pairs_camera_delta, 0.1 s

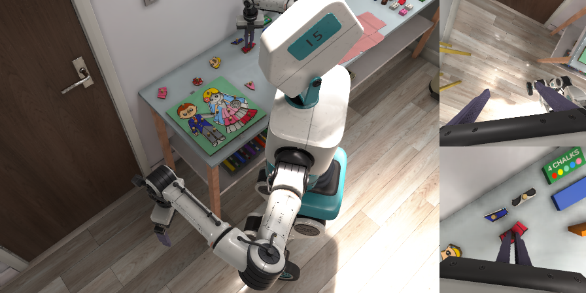R 146 -516 1860, 2 54 84, 100 -4 1, 10. L -134 223 1096, 2 54 84, 28 -81 52, 128. Base. Camera 1304, -2 -54 -84

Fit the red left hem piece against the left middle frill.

R: position x=+0 y=-2 z=-3 grip=-10
